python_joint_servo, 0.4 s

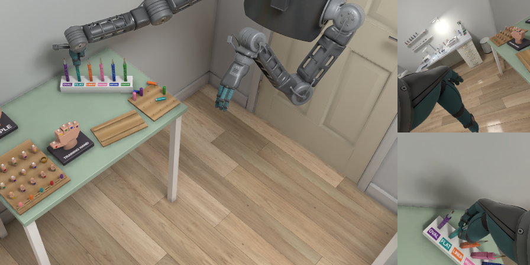R joints 44 40 -6 42 3 -102 108, 501 -687 891, 8 7 -99, -72 -69 -11, 8, tips 15 36 124, 24 60 126, 6 58 125, -10 44 56. L joints 25 -9 -37 120 -16 -115 29, 461 -3 1068, 0 0 -100, -100 0 0, 96, tips 15 12 123, 21 -106 124, 4 -106 125, -13 -107 122. Torso joints 398. Base. Camera 1612 474 2301, -58 -29 -76, -52 85 7
right.servo_j([0.775, 0.698, -0.110, 0.731, 0.051, -1.773, 1.880])
right.gripper.move(0.008)
right.move_thumb(0.015, 0.036, 0.124)
right.move_index(0.024, 0.060, 0.126)
right.move_middle(0.006, 0.058, 0.125)
right.move_ring(-0.010, 0.044, 0.056)
left.servo_j([0.441, -0.160, -0.642, 2.087, -0.274, -2.001, 0.499])
left.gripper.move(0.096)
left.move_thumb(0.015, 0.012, 0.123)
left.move_index(0.021, -0.106, 0.124)
left.move_middle(0.004, -0.106, 0.125)
left.move_ring(-0.013, -0.107, 0.122)
torso.move(0.398)
base.move(0.000, 0.000, 0.000)

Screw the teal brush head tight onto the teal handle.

right.servo_j([0.401, 0.862, -0.075, 1.175, 0.287, -1.530, 1.350])
right.gripper.move(0.014)
right.move_thumb(0.015, 0.032, 0.124)
right.move_index(0.024, 0.062, 0.126)
right.move_middle(0.006, 0.060, 0.125)
right.move_ring(-0.010, 0.043, 0.059)
left.servo_j([0.440, -0.159, -0.642, 2.088, -0.274, -2.001, 0.499])
